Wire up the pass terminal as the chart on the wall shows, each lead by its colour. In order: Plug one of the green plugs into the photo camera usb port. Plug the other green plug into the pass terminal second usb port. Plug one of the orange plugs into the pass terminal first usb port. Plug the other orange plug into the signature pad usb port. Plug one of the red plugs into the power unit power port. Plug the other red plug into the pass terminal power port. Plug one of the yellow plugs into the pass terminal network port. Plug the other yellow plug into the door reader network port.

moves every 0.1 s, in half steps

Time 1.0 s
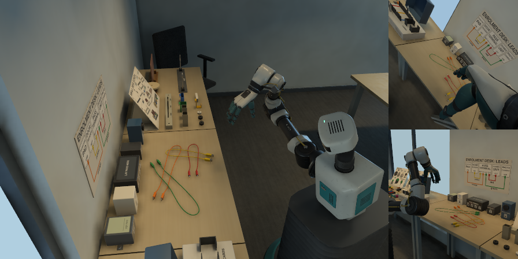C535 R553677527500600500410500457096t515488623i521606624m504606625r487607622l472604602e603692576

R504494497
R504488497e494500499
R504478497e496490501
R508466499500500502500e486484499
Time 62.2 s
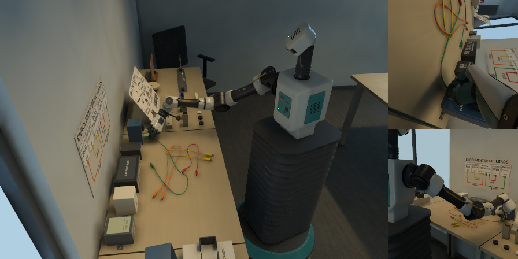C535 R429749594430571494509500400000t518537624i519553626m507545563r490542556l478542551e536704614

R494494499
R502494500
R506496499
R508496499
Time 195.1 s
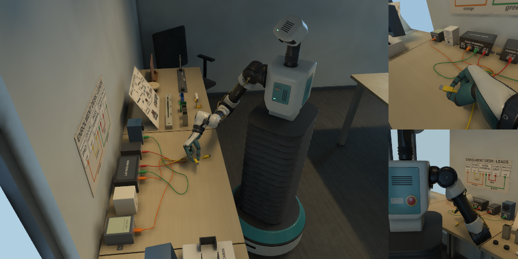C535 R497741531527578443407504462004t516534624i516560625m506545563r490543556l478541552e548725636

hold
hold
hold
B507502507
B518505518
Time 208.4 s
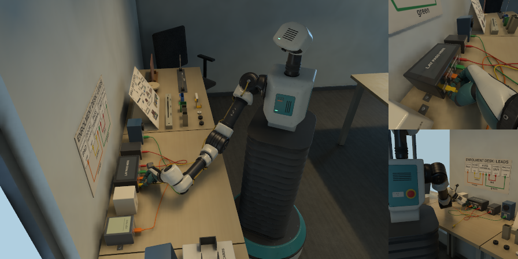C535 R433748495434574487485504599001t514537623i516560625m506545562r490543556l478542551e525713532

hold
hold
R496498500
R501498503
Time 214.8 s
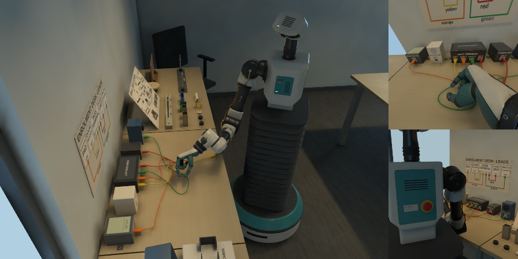C535 R483738503486574435401494514006t515532624i516562626m506543574r490541566l479539559e551730595

B445489518
B453491515
B461492513
B472494509
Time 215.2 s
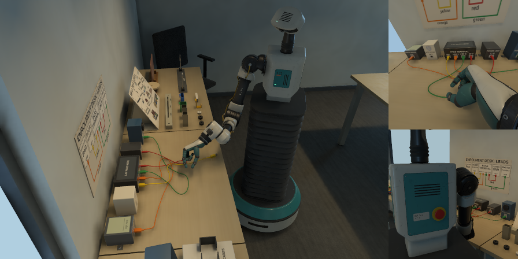C535 R490738517489574434401494510006t515532624i516562626m506543574r490541566l479539559e554730613

B482497506
hold
hold
hold
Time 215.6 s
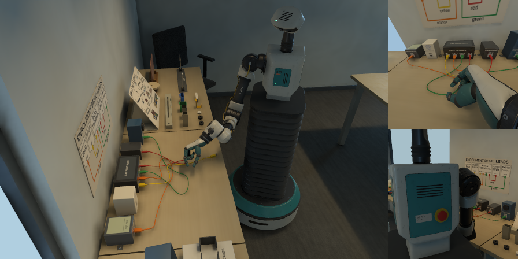C535 R492738518490574434401494509006t515532624i516562626m506543574r490541566l479539559e555730617

hold
hold
hold
hold
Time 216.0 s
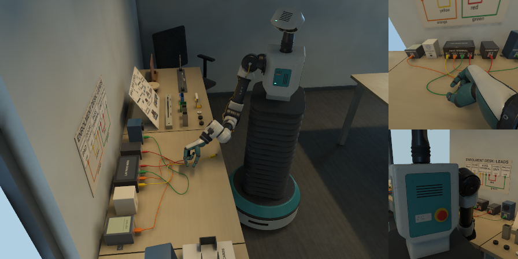C535 R491738518490574434401494509006t515532624i516562626m506543574r490541566l479539559e555730617

hold
R500492503511492496500
R499488507522482493500
R499486510526476491500
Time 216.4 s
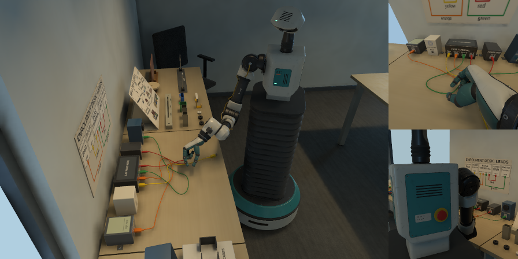C535 R491738519498581441400497500006t515532624i516562626m506543574r490541566l479539559e552729616

R502492513528476490500
R505492512526474488500
R508494512523472488500
R508494515522472490500
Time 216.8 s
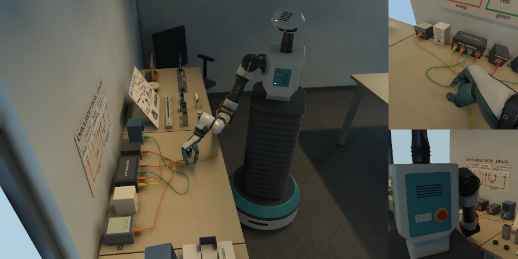C535 R493738522515590458402507481006t515532624i516562626m506543574r490541566l479539559e544725615

R510494516520472489500
R510496516519470487500
R511496518518468489500
R511498520518468489500
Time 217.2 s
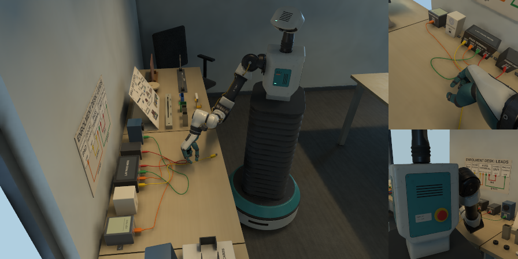C535 R495738527530592476410519462006t515532624i516562626m506543574r490541566l479539559e537721615

R513498519515468489500
R513498519512468486500
R514496520509468487500
R516496522509468487500
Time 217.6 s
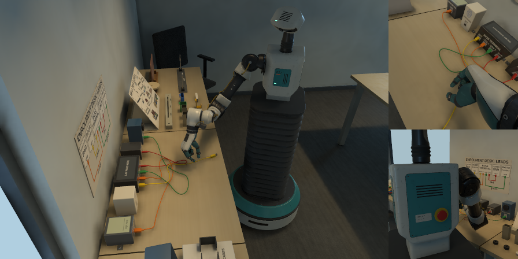C535 R498738531542590492423531444006t515532624i516562626m506543574r490541566l479539559e531717617

R517498520506466487500
R516500519503466487500
R516500522502466486500
R516500522501466487500
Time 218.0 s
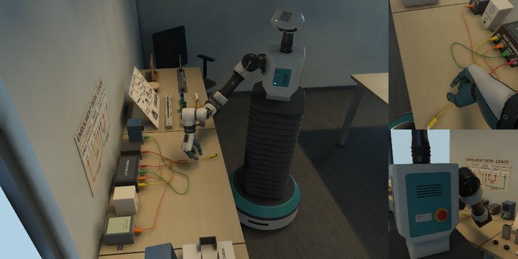C535 R502738536551586507443540428006t515532624i516562626m506543574r490541566l479539559e526714619

R514500520499466486500
R514500520496466486500
R516500519493466486500
R514500520491468486500
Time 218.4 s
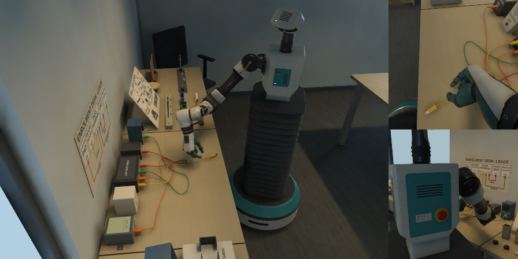C535 R505739540556581518468541415006t515532624i516562626m506543574r490541566l479539559e521711622

R514500517489468485500
R511500518488468487500
R512500516485468487500
R511500518482470487500
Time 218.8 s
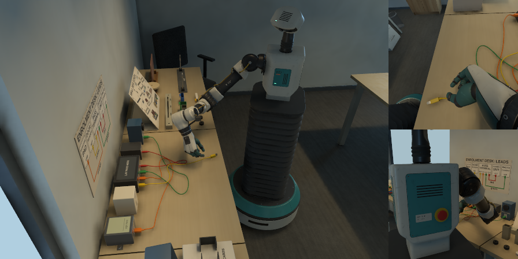C535 R507740544559577524493534406006t515532624i516562626m506543574r490541566l479539559e518708625

R510502516482472487500
R508502515482472487500
R509502514479472487500
R509502514476474487500
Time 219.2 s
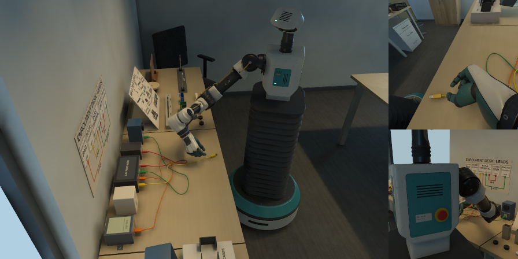C535 R509741547561575525515519403006t515532624i516562626m506543574r490541566l479539559e517707626

R507502514475476489500
R504502514474476491500
R504502511472478489500
R504504511472478489500
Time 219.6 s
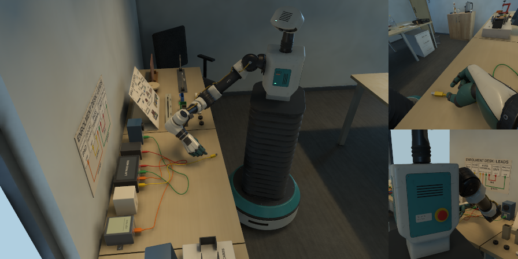C535 R510742549563575520533498405006t515532624i516562626m506543574r490541566l479539559e515706627

R504506511471480491500
R503510508471482491500
R502512507475484492500
R503508505485490495500
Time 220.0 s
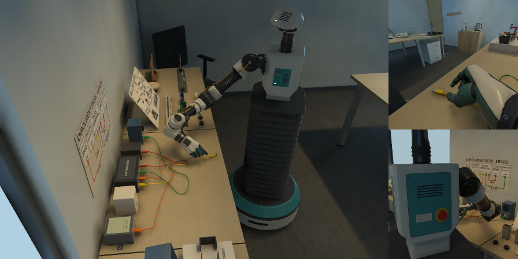C535 R510745550565575514544478413006t515532624i516562626m506543574r490541566l479539559e516705625

hold
R503496503499500502500
hold
hold
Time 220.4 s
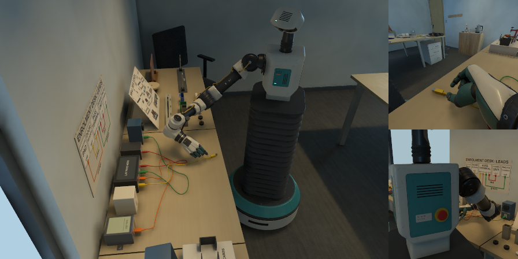C535 R510745550565575514544478413006t515532624i516562626m506543574r490541566l479539559e516705625

R516504512
R529510522
R532512525501500498500
R529512522
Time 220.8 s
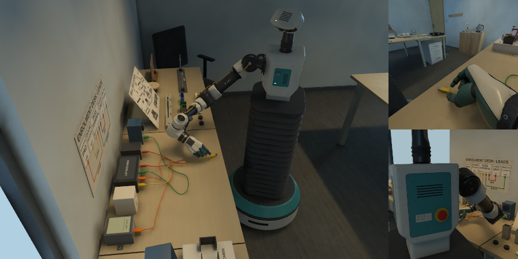C535 R515748554565575514544478413006t515532624i516562626m506543574r490541566l479539559e516707631

R522516514
R515516510
R509514505
R506510502
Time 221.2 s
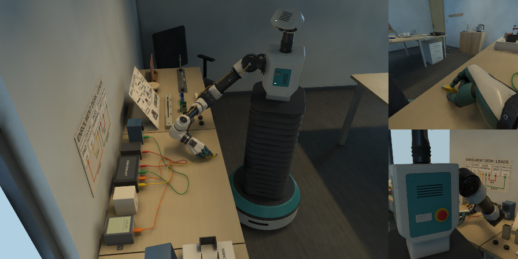C535 R517751555565574514544477413006t515532624i516562626m506543574r490541566l479539559e517709634

R506506500496500499500i499500500
R505504497494500498500
R507504495
R507504492
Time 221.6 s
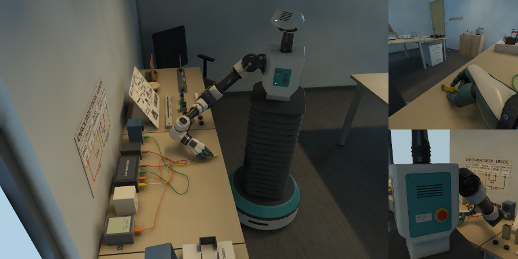C535 R518752554567574511543474414007t515532624i515564626m506543574r490541566l479539559e518709633

R507502492i499499499
R507500492505500504500
R508500491509500505500i500499499
R508500491512500508500t500501500
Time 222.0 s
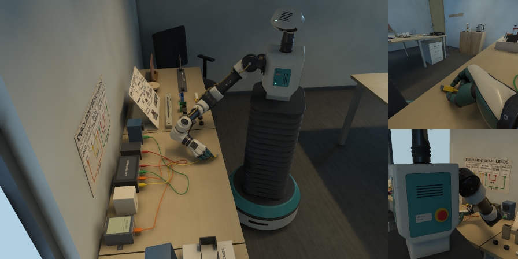C535 R519752552565575515544479413006t515532624i515563625m507543574r490541566l479539559e519710631

R508500491515500507500t500505499i501494499m500500499r500500499l500500499
R507502492516500509500t501509498i502490498m500500497r500500497l500500498
R508502491518500510500t501510497i502490497l501500497
R507502492518500510500t500505498i501495498m500500497r500500497
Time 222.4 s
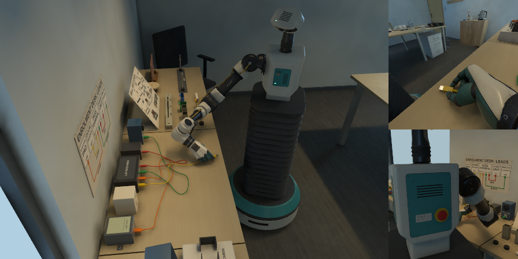C535 R520753551560576524545493411002t517534624i516560625m507543571r490541563l479539557e521712627

R507502495518500510500t499503499i500496499m500500497r500500497l501501497
R505502497515500510500i500497499m500500497
R504500498508500507500t499502500i500498500m500500497r500501497l500501498
R502498501503500503500t499501500l499501499
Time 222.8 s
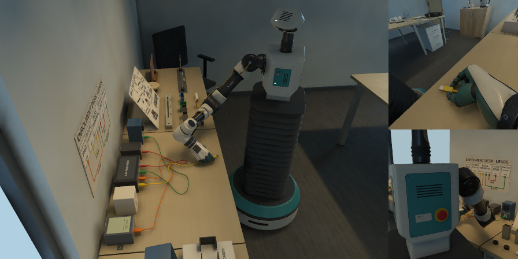C535 R520754550556577531545503411004t516533624i516560625m507544568r491541560l479540554e523713623

Ri500499500r499501499
Rt499504499i500497499r499500501l500500501
Rt500509497i501493497r499500500l501500500
Rt500514496i502488496m500501498r500501498l500500499
Rt500515495i502486495l500501498
Rm500500497r500501497l500501498
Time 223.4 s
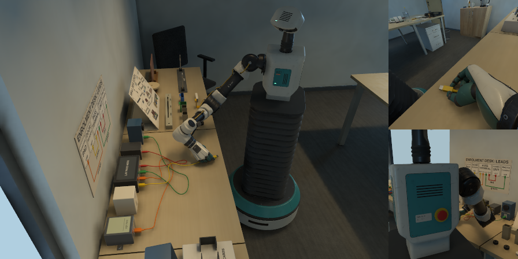C535 R520754550556576531545503411002t516535624i516559625m507544566r490542558l478541553e523713623

Ri502486495m500500497r500501498l500501498
Rt500515495m500501498r500501498
R501496498500502500500
R502490486500508500500
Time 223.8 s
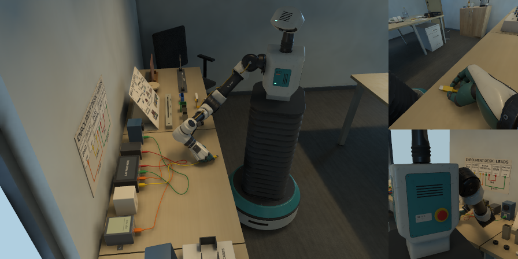C535 R520754550557576530544503410002t515535624i516559625m507545563r490543556l478542551e523713623

R502482473498514499500
R501478477497524500500t501509497i501490497m500500499
R498480487499534502500t501505499i500494499
R496482499500538500500t501506498i500493498
